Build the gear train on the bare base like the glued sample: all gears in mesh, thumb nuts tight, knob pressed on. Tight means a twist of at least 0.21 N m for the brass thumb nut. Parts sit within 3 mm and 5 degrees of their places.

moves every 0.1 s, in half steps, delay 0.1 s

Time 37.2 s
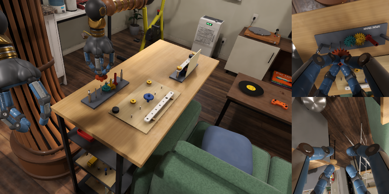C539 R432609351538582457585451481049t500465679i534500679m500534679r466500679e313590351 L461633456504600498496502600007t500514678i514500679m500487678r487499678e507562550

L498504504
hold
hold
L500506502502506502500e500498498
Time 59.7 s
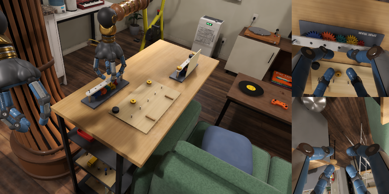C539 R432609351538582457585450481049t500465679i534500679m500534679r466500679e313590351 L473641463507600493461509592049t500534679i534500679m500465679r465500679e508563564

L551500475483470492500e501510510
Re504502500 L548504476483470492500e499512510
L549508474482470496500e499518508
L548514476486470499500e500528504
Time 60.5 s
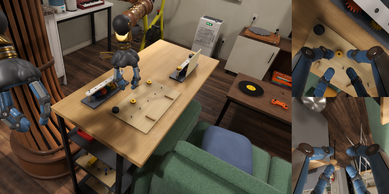C539 R432609351538582457585451481049t500465679i534500679m500534679r466500679e313590351 L496645451514598484424521562049t500534679i534500679m500466679r466500679e508570564

L528542484514470517500
L519542490515472515500
L510536497511476511500
L504526500507482507500
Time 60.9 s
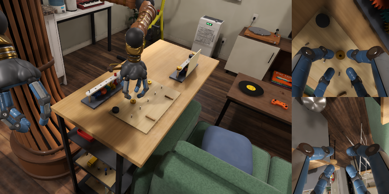C539 R432609351538582457585451481049t500465679i534500679m500534679r466500679e313590351 L502654447503600496411504545049t500534679i534500679m500466679r466500679e507576554

L500512502504492502500
L498502502
hold
hold
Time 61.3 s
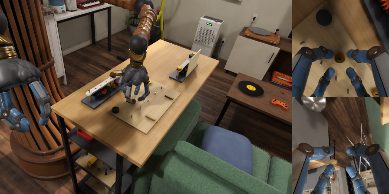C539 R432609351538582457585451481049t500465679i534500679m500534679r466500679e313590351 L502658447500600500407500537049t500534679i534500679m500466679r466500679e506578551

L502514502t500494500i495500500m500504500r505500500
L502530502
L502532502t500494500i495500500m500505500r505500500
L500524502t500494500i495500500m500505500r506500500e497512492
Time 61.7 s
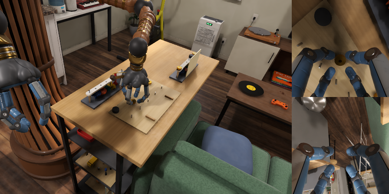C539 R432609351538582457585451481049t500465679i534500679m500534679r466500679e313590351 L503662447500600500407500537040t500529679i530500679m500469679r470500679e506580551

Lt500494500i495500500m500505500r506500500e499502494
L498500502t500494500i495500500m500505500r506500500
Lt500494500i494500500m500505500r506500500
Lt500494500i494500500m500505500r506500500
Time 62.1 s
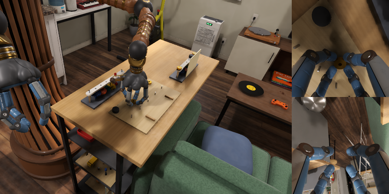C539 R432609351538582457585451481049t500465679i534500679m500534679r466500679e313590351 L503665447500600500407500537028t500522680i525500679m500474679r476500679e506581550

Lt500499499i494500500m500501500r501500499
Lt500496498i496500498m500505498r505500497
L500490504t500493495i491500494m500509495r510500494
L500476504t500492496m500510495r511500495
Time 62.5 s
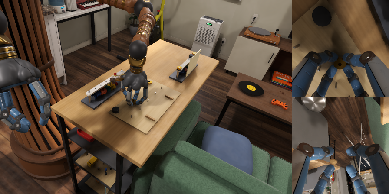C539 R432609351538582457585451481049t500465679i534500679m500534679r466500679e313590351 L503665447500600500407500537026t500521680i522500680m500475680r477500679e506581551

L500460502
L498454502
L498470504
hold
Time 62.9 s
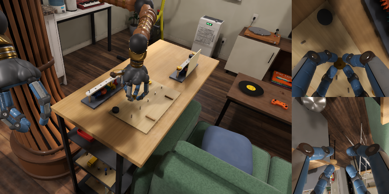C539 R432609351538582457585451481049t500465679i534500679m500534679r466500679e313590351 L503657447500600500407500537024t500520679i522500679m500476679r478500679e506578551

L500498502
hold
L498494502498498500500
L494476503492498495500e503486512
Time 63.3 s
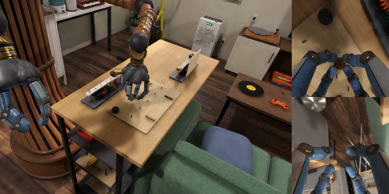C539 R432609351538582457585451481049t500465679i534500679m500534679r466500679e313590351 L503656447500600500407500537024t500520679i522500679m500476679r478500679e506578551

L487456505485496489500e505478531
L470440503475494484500e506478547
L448436501470494481500
L432444500468494481500
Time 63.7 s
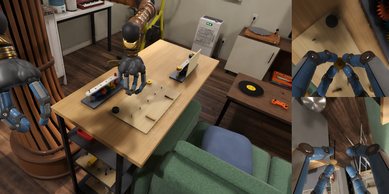C539 R432609351538582457585451481049t500465679i534500679m500534679r466500679e313590351 L498646446510599486407514533024t500520679i522500679m500476679r478500679e507574558

L424456497469494483500i491501496m500511495r511500495
L418468494475496486500t500492496i490501495m500512494r512499494e500506502
L414476494483496490500i489501495r513499494e500502480
L412482492498494502500t500491496m500513494e499496448
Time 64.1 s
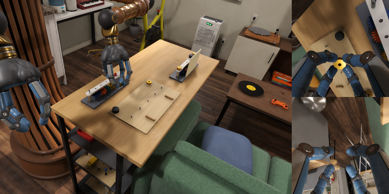C539 R432609351538582457585451481049t500465679i534500679m500534679r466500679e313590351 L482637444523591467408532524024t500520679i522500679m500476679r478500679e507573563

L415488490513494511500e495494421
L415496488523494516500e492492409
L415502488528494521500r513500493e485494400
L421512491532492521500e481502402
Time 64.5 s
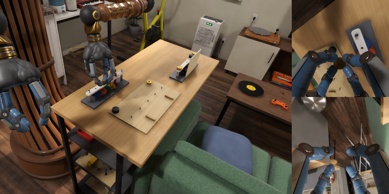C539 R432609351538582457585451481049t500465679i534500679m500534679r466500679e313590351 L462636442517596477405522522024t500520679i522500679m500476679r478500679e507572548

L432520492532492521500
L454528494527496517500
L476528498517498512500
L490518501509498507500
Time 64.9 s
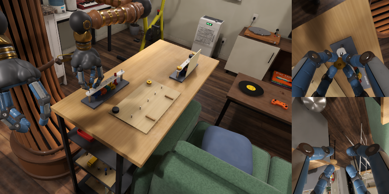C539 R432609351538582457585451481049t500465679i534500679m500534679r466500679e313590351 L449641440504600499402505521024t500520679i522500679m500476679r479500679e502574530

hold
hold
hold
L500504502496500502500
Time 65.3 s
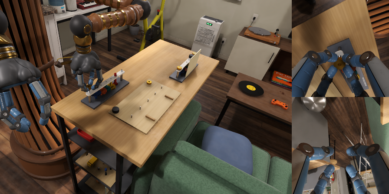C539 R432609351538582457585451481049t500465679i534500679m500534679r466500679e313590351 L449642440502600502402502520024t500520679i522500679m500476679r479500679e502575528

L500512502496500504500
L502520504496500504500
L502522504
hold
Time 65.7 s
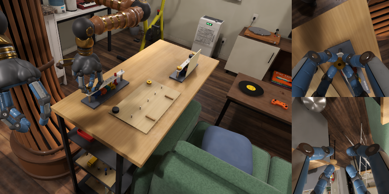C539 R432609351538582457585451481049t500465679i534500679m500534679r466500679e313590351 L449646440500600499402500520024t500520679i522500679m500476679r479500679e502578530

L498502502
Li488500494m500513493r512500494
hold
L498500502500500500500t500493497i491500496m500510495r509500496
L498498502t500498499i497500499m500503499r503500499
Lt500501500i501500500m500499500r499500500
L500496504t500501500i501500500m500499500
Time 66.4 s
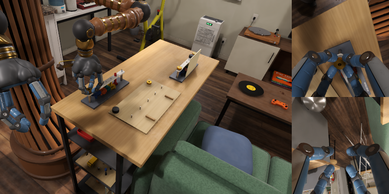C539 R432609351538582457585451481049t500465679i534500679m500534679r466500679e313590351 L449647440500600499402500520025t500520680i523500679m500475679r478500680e502579530

L500494504t500502500i502500500m500498500r499500500
L505480509495498493500t500502500i502500500m500498500r498500500e505480509
L515466515487498489500t500507499i505500499m500495499r494500499
L533464531481496484500t500512499i510500500m500490500r490500500
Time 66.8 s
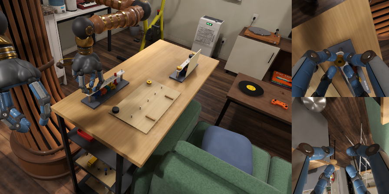C539 R432609351538582457585451481049t500465679i534500679m500534679r466500679e313590351 L450644441503600496402504519030t500523680i525500679m500473679r476500679e502577531

L554472545480496482500i509500500r491500500
L565480552478496480500t500506500m500496500e519482594
L567488554478496480500i502500500
L565492552478496480500m500501500
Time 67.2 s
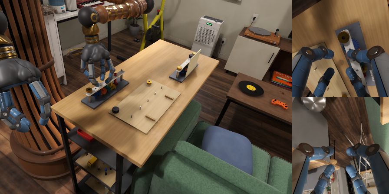C539 R432609351538582457585450481049t500465679i534500679m500534679r466500679e313590351 L463638449518596480403521514050t500534679i534500679m500465679r466500679e506573548

L565496552476496480500e502508609
L567500552476496480500e496508612
L567502554478496480500e489514614
L567504554481496484500e482518609
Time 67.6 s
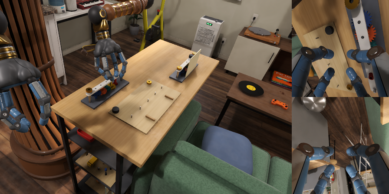C539 R432609351538582457585450481049t500465679i534500679m500534679r466500679e313590351 L478638460533588465407537506049t500535679i534500679m500466679r466500679e507574572

L567506552487496491500e478512604
L568506550498496500500e480496587
L570508549507496509500e482484565
L570510547514496517500e487472549
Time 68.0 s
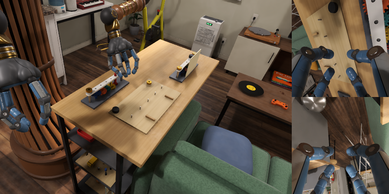C539 R432609351538582457585450481049t500465679i534500679m500534679r466500679e313590351 L494639471537584461409541502049t500535679i534500679m500466679r466500679e503575595

L570514547520496522500
L570516547522496522500
L570520547522496522500
L566526544522496522500e503488492
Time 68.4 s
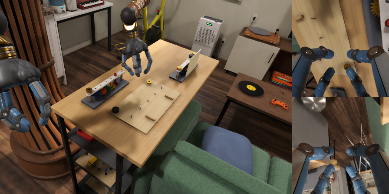C539 R432609351538582457585451481049t500465679i534500679m500534679r466500679e313590351 L509643481524594475403525504049t500535679i534500679m500466679r466500679e500570603

L562532542522494522500e508490477
L553542535522494522500
L544546528522496520500
L529540517519496516500
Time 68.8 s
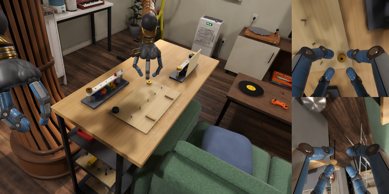C539 R432609351538582457585450481049t500465679i534500679m500534679r466500679e313591351 L522652490507599491400507503049t500535679i534500679m500466679r466500679e501569600

L513536509513498511500
L504518504508498505500
L500504504
L498498504500500498500
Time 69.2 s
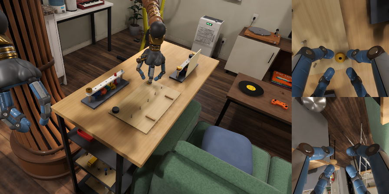C539 R432609351538582457585451481049t500465679i534500679m500534679r466500679e313590351 L524658492499600500400499501049t500535679i534500679m500466679r466500679e503572594

hold
L500502500t500497500i497500500m500503500r504500500
L500516500t500495500i494500500m500505500r506500500e501506492
L500528500t500495500m500505500e501514492
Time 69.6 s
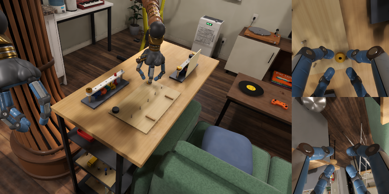C539 R432609351538582457585451481049t500465679i534500679m500534679r466500679e313590351 L524659492500600500400500502046t500533679i533500679m500467679r467500679e503572594

L498530502t500495500i494500500m500505500r506500500e501516494
L498524502t500495500i494500500m500505500r506500500
L500510502t500495500i494500500m500505500r506500500
Lt500495500i494500500m500506500r506500500
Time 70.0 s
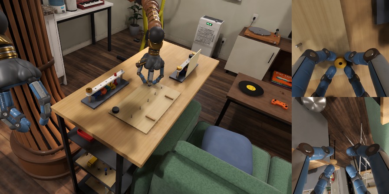C539 R432609351538582457585451481049t500465679i534500679m500534679r466500679e313590351 L524665492500600500400500502034t500526679i526500679m500473679r475500680e503574593

Lt500495500i494500500m500506500r506500500
Lt500499500i499500499m500506500r501500499
Lt500498499i495500498m500503499r505500498
L498498502t500494497i491500495m500507496r509500495
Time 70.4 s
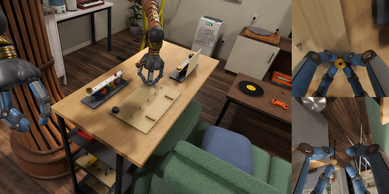C539 R432609351538582457585451481049t500465679i534500679m500534679r466500679e313590351 L524665492500600500400500502027t500524680i524500680m500477680r477500680e503574593

L498488502t500491495i486500493m500510493r514500493
L500476502t500490495i485500493m500512493r515500493
L500462502i486501493
L498456502t500492496r514500493
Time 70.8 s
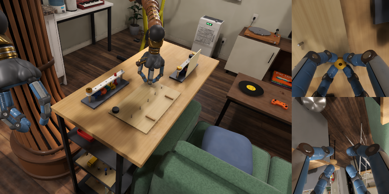C539 R432609351538582457585451481049t500465679i534500679m500534679r466500679e313590351 L525662492500600500400500502024t500522679i522499679m499478678r478500679e503573593

L498468502
hold
hold
hold
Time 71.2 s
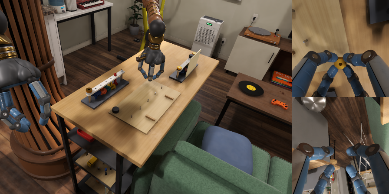C539 R432609351538582457585451481049t500465679i534500679m500534679r466500679e313590351 L524656492500600500400500502024t500522679i522499679m499478678r478500680e503571594

R501500510504492504500 L494474501495498493500e497484512
R502502518507484507500 L484446503489496485500e494466526
R502504526509474509500 L463430507486494479500
R503506530511468511500 L439430506484494476500
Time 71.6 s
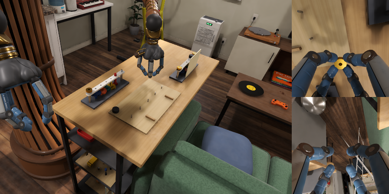C539 R433610354538585464588454486049t500465679i534500679m500534679r466500679e313589351 L522649492508600495400508499024t500522679i522499679m499478678r478500680e502566597

R505502533507468511500 L423438505484492480500
R505504533501468508500 L411458504489492489500e492482519
R507504533495470508500 L405476501498492502500e503484490
R507504535491470509500 L404490499507492515500e511488467
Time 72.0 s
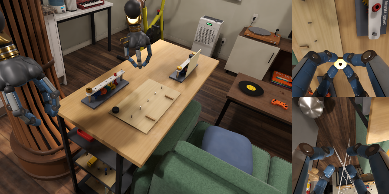C539 R434611361539589476592461507049t500465679i534500679m500534679r466500679e314589350 L505637492521597486402520492024t500522679i522499679m499478678r478500679e499561606

R507504535487470509500e513480491 L412504500514492523500i487502494m502511495r514499493
R507502535487470507500 L422516499518494528500
R505500537487472507500 L444526499516494526500
R504502539487472507500 L468532501512496521500
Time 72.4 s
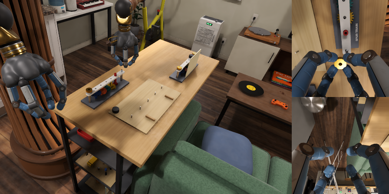C539 R436613368539589476590469532049t500465679i534500679m500534679r466500679e316585349 L486639492506600496401505488024t500522679i522500679m500478679r478500679e502559598

R505500537487470509500 L486520503
R505502537489470509500
R505500537489470507500
R505500537487472507500
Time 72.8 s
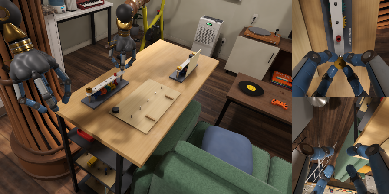C539 R437613376539589477581479554049t500465679i534500679m500534679r466500679e320582348 L484643492499600500401499487024t500522679i522500680m501478679r478500679e503563594

R507500537487472507500e529474495
R507500537487470509500
R507500535487470509500
R505500537487470507500
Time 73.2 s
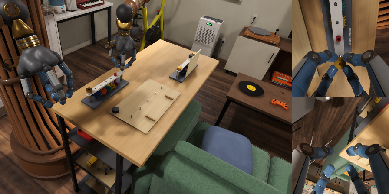C539 R438614383539589476568490573049t500465679i534500679m500534679r466500679e325576346 L484643492499600500401499487024t500522679i522500680m501478679r478500679e503563594

R505500537487470507500
R505500535489472507500 Li486501493m500511494
R505500535489472507500
R505500537487470509500
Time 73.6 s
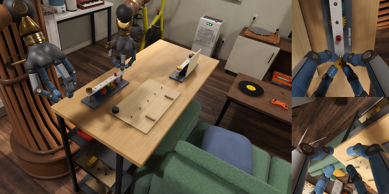C539 R440614391539589477550501586049t500465679i534500679m500534679r466500679e331572346 L484643492499600500401499487024t500522679i522500679m500478679r478500679e503563594

R507500537487470509500
R507500537487472507500
R505500535487472507500e534476499
R505500535487470507500e534472501
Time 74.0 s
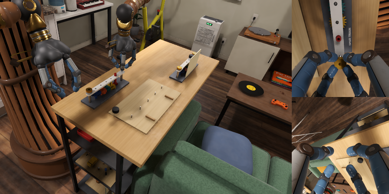C539 R442615399539589476529513595049t500465679i534500679m500534679r466500679e338568345 L484643492499600500401499487024t500522679i522500679m500478678r478500679e503563594

R505502537489470509500
R505502537489470509500
R505502535489470509500
R507500535491472511500
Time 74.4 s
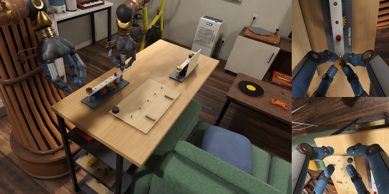C539 R443615406538589477506523597049t500465679i534500679m500534679r466500679e346562345 L484643492499600500401499487024t500522679i522500679m500478678r478500679e503563594

R507502535493472513500
R507504535493470515500
R505504535495470516500
R505504535495470516500
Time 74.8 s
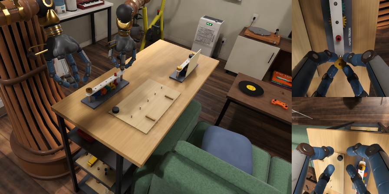C539 R445616414534592479481528594049t500465679i534500679m500534679r466500679e355557347 L484643492499600500401499487024t500522679i522500679m500478678r478500679e503563594

R505504533497470514500
R507504533497468514500
R505506533497468514500e539488512
R505508535497470514500
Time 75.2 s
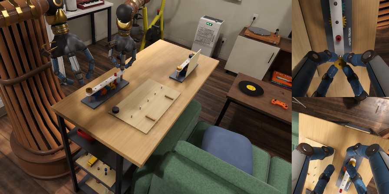C539 R446618421528595483456528585049t500465679i534500679m500534679r466500679e364555348 L484643492499600500401499487024t500522679i522500679m500478678r478500679e503563594

R505510533497470514500 Lm499511495r514501493
R505512531499468514500
R505512531499468512500
R505514531499468512500
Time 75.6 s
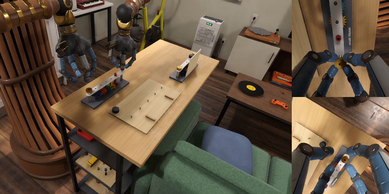C539 R447621428521597487434523571049t500465679i534500679m500534679r466500679e373553351 L484643492499600500401499487024t500522679i522500679m500478679r478501679e503563594

R505516529499468512500
R503520528501468512500
R504522524501468510500e523510508
R504522522501468510500
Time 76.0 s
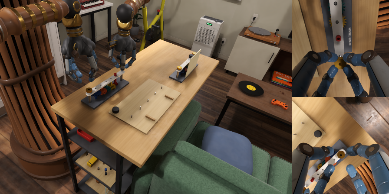C539 R449625434514599491417517552049t500465679i534500679m500534679r466500679e380555354 L484643492499600500401499487024t500522679i522500679m499478679r478501679e503563594

R502524520501468510500
R503528516503468510500 Lm501511495r514499493
R501530512503468510500
R499530510503468508500
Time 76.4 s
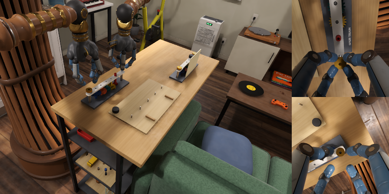C539 R449631438508600495405509530049t500465679i534500679m500534679r466500679e385559356 L484643493499600500401499487024t500522679i522500679m500478679r478500679e503563594

R499530508503468508500
R499528506503468508500e506518501
R500522502503474506500
R500514500504482504500
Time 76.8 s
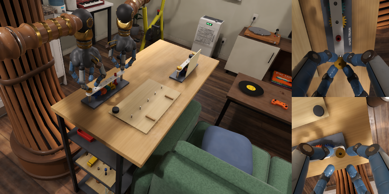C539 R450638440501600499400501506049t500465679i534500679m500534679r466500679e388563357 L484643492499600500401499487024t500522679i522500679m500478679r478500679e503563594

R498506502
hold
hold
hold
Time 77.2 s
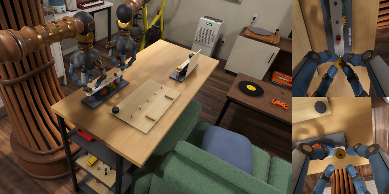C539 R450639440500600500400500500049t500465679i534500679m500534679r466500679e388565357 L484643492499600500401499487024t500522679i522500679m500478679r478500679e503563594

R498500500
hold
R496500498 L496498498
hold
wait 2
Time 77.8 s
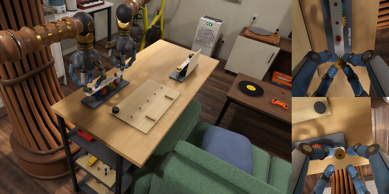C539 R449640440500600500400500501049t500465679i534500679m500534679r466500679e387565356 L483643492499600500401499487024t500522679i522500679m500478679r478500679e503563594

R498508500 L498504502500500498500
R498518500 L498512502
R498522500 L498520500500500498500
R498520500 L498522500
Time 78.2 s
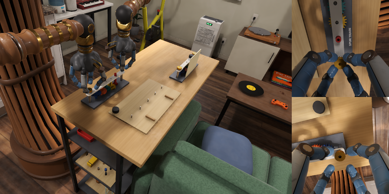C539 R449642440500600500400500501049t500465679i534500679m500534679r466500679e387566356 L483645492499600500401500487024t500522679i522500679m500478679r478500679e504564594

R498520500 L498512500
R498520500
R498512502 L498500502
R498502502
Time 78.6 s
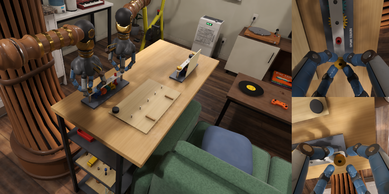C539 R449647440500600500400500501049t500465679i534500679m500534679r466500679e387570356 L484647492500600501401500487024t500522679i522500679m500478679r478500679e504566593

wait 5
R498498502
hold
hold
Rt500504500i497500500m500497500r503500500
Rt500506500i495500500m500495500r505500500
Rt500506500i494500500m500495500r505500500
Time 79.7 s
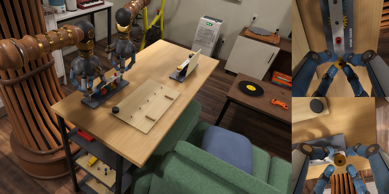C539 R449647440500600500400500501048t500466679i533500679m500534679r466500679e387570356 L484647492500600500401500487024t500522679i522500679m500478679r478500679e504566594

Rt500506500i494500500m500494500r506500500
Rt500506500i494500500m500495500r506500500
Rt500506500i494500500m500494500r506500500
Rt500506500i494500500m500494500r506500500
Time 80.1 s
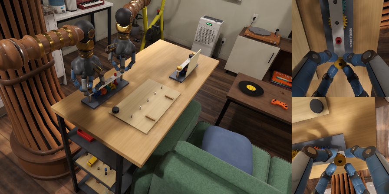C539 R449647440500600500400500501033t500474679i526500679m500527679r473500679e387570356 L484647492500600500401500487024t500522679i522500679m500478679r478500679e504566594

Rt500501500i494500500m500494500r506500500
R498498500500506500500t500500499i498500499m500494499r501500499 L498500500500506500500
R498498500500538500500t500506497i495500497m500495497r506500497e502504502 L498500500500538500500
R498500500500574500500t500510496i490500495m500492495r510500495 L498500500500572500500
